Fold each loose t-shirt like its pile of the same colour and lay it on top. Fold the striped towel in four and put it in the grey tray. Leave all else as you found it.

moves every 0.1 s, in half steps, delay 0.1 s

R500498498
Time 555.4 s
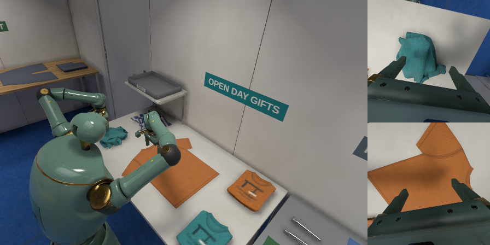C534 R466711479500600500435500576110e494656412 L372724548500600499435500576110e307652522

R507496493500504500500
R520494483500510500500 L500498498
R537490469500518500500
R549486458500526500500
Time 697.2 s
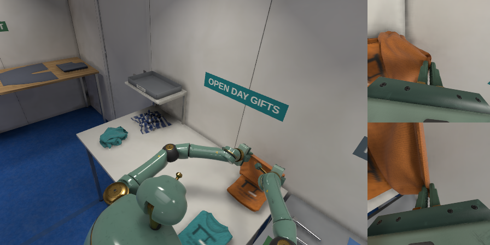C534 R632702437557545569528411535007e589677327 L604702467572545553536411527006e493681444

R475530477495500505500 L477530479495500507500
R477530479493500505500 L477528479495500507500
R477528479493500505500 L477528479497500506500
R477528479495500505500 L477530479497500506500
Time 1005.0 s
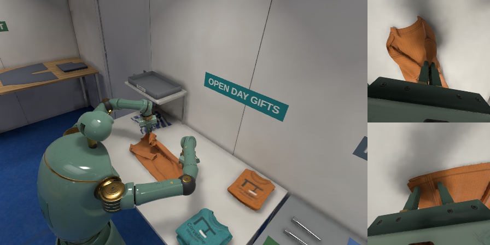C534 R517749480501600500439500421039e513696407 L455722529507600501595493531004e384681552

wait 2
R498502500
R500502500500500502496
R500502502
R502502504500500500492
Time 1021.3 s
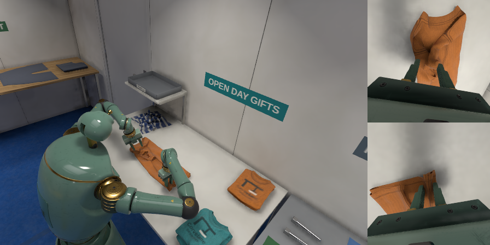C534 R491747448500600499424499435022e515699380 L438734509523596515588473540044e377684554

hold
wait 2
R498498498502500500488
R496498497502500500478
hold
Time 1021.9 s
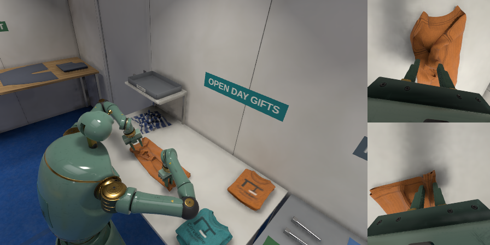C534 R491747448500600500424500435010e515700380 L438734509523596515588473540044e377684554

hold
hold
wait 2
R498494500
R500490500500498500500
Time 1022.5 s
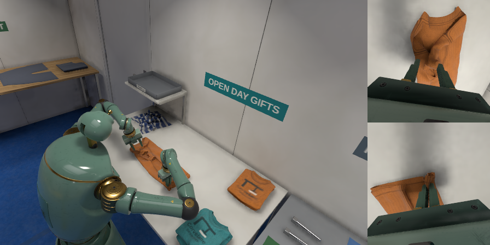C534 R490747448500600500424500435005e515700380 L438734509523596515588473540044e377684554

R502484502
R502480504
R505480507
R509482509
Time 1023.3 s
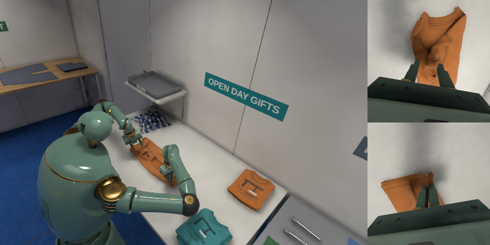C534 R493741450500600500425500434005e516696382 L438734509523596515588473540044e377684554

R500498500
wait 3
R496502497
R493504493
R489508491
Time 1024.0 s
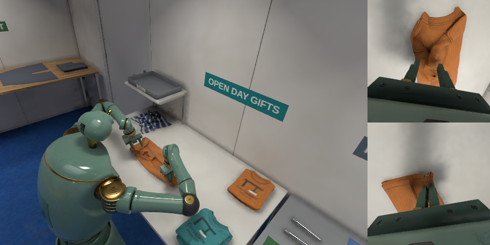C534 R493741450500600500425500434005e516696382 L438734509523596515588473540044e377684554

R487512490
R489514489
R491516491
R491516493
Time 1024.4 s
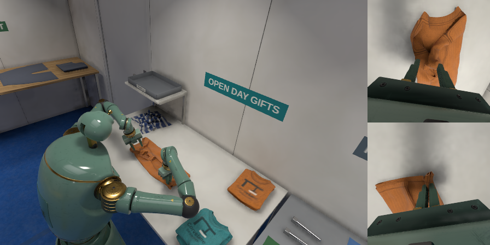C534 R490744448500600500425500434005e515698380 L438734509523596515588473540044e377684554

R493516493
R495514495
R498510496
hold
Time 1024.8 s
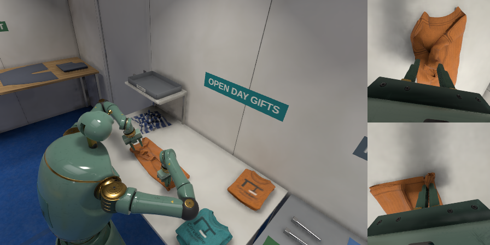C534 R489747447500600500425500434005e515700379 L438734509523596515588473540044e376684554

R498504500498500500500
hold
hold
R500502498
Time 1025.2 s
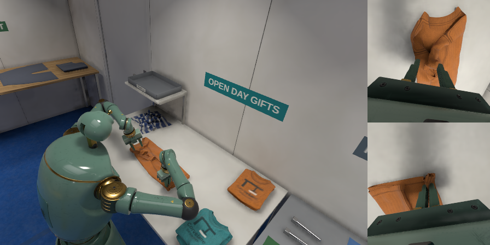C534 R489747447500600500425500434005e515700380 L438734509523596515588473540044e377684554

hold
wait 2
R500500498500500500514
R502500502500500500509
R504502503500500500507
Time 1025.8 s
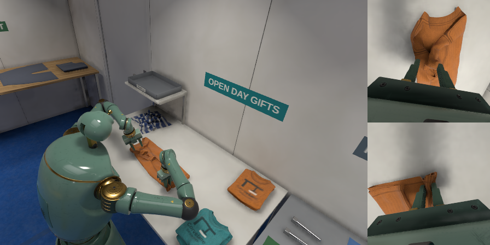C534 R489747447500600500425500434019e515700380 L438734509523596515588473540044e377684554

R507500505
R507500505500500500509
R507498507
R507498507500500500509
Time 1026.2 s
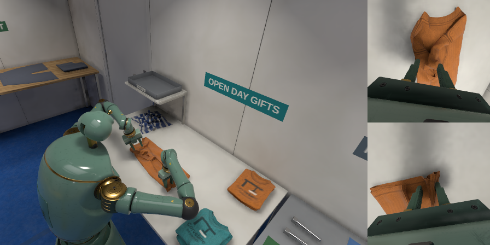C534 R491748449500600500425499434032e515700380 L438734509523596515588473540044e377684554

R507500505
R507502505500500500509
R507502507
R507502507
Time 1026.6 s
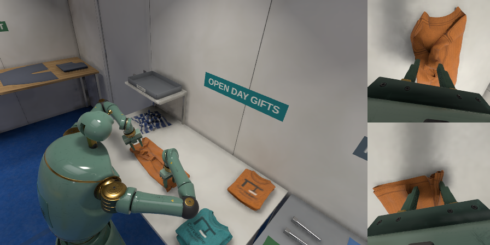C534 R492748450499600499425499434050e515700381 L438734509523596515588473540044e377684554

hold
R500502500
hold
hold
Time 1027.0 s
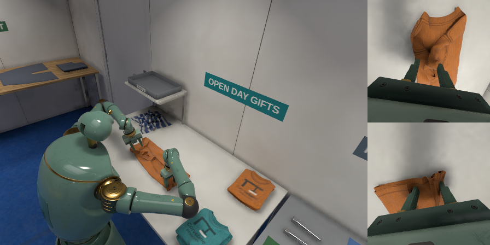C534 R493749451500600499425499434050e515700382 L438734509523596515588473540044e377684554

hold
R500498498507500493500
R500496498516500480500
R500496498517500478500
R500500500
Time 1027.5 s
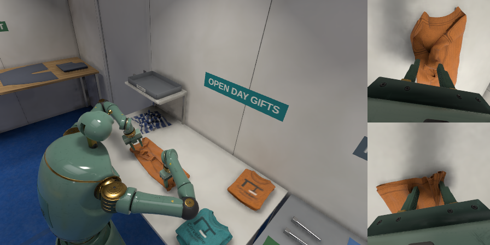C534 R493748451506600505425508434050e515701380 L438734509523596515588473540044e377684554

R496504497
R489504491500500500500
R482502486
R480502482
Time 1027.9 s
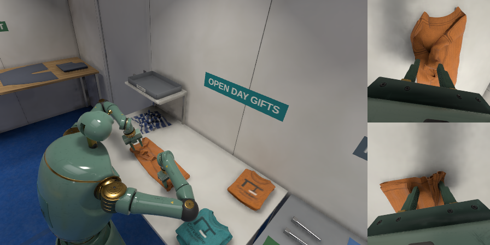C534 R492748450511599509426514435050e515701378 L438734509523596515588473540044e376684554

R482504482
R482502482
R484502488
hold
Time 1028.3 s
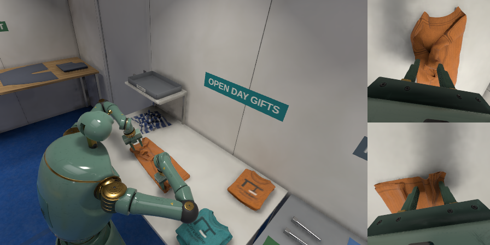C534 R488748447511599509426514435050e515701377 L438734509523596515588473540044e376684554

hold
R498502498
hold
R498502496
R493502493
R491502491
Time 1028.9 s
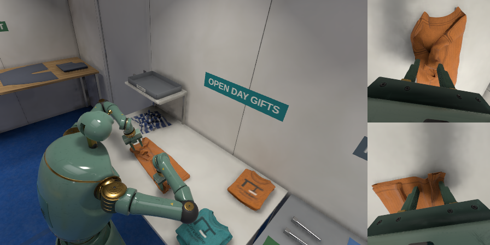C534 R487748446511599509426514435050e515701377 L438734509523596515588473540044e377684554

R491502491
R491502493
hold
hold
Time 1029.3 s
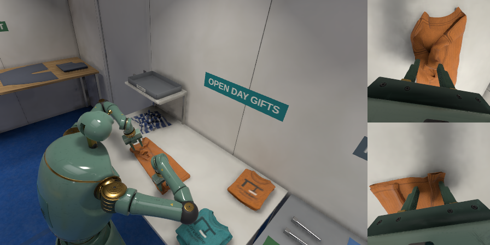C534 R486748444511599509426514435050e515701376 L438734509523596515588473540044e377684554

hold
R496500497500500502488
R491498493500500502476
R491496491
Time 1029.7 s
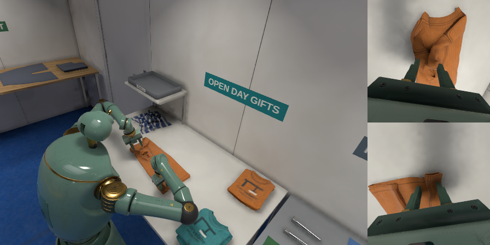C534 R485748444510599509425514435026e515701376 L438734509523596515588473540044e377684554

R491494491500500500490
R491494493500500500490
R491496493500500500492
R491498493500500500492
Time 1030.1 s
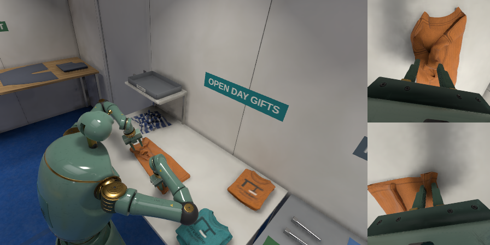C534 R483747442510599509426514435006e515701375 L438734509523596515588473540044e377684554

R493498495500500500495
R496500497
R498500498
hold
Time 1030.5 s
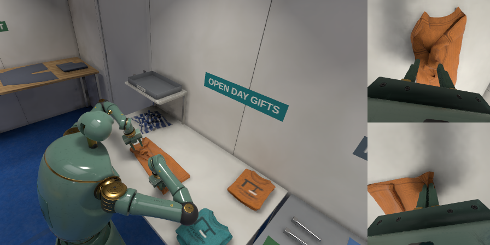C534 R482747441510599509425514435003e515701375 L438734509523596515588473540044e377684554

hold
R500494500
R500490500
R502484502498500500500
R502482504
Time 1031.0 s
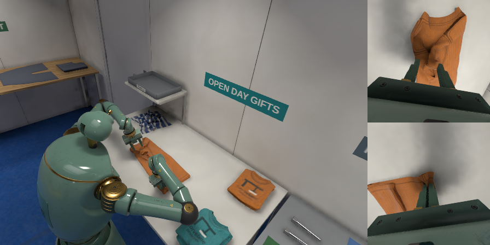C534 R482746441510599509426514435003e515701375 L438734509523596515588473540044e377684554

R505484505496500502500
R507486507497500504500
R511488509497500506500
R513490510497500504500
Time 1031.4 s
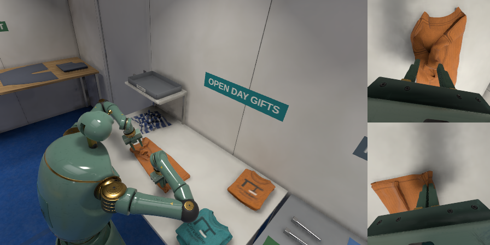C534 R484742443508599507425510434003e515699376 L438734509523596515588473540044e377684554

R511494511497500504500
R509496507496500502500
R504498503
hold
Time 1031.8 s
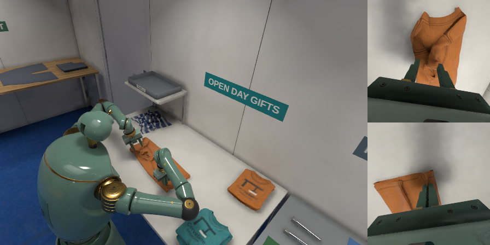C534 R486741445505600504425507434003e515698378 L438734509523596515588473540044e377684554

hold
hold
R504498503500500502500
R511496507499500504500
R515494510497500504500
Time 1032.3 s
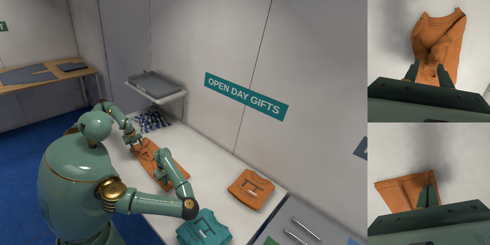C534 R487741445505600504425506434003e515698378 L438734509523596515588473540044e377684554

R518494514497500504500
R520496516497500504500
R520498516495500505500
R520502516493500507500
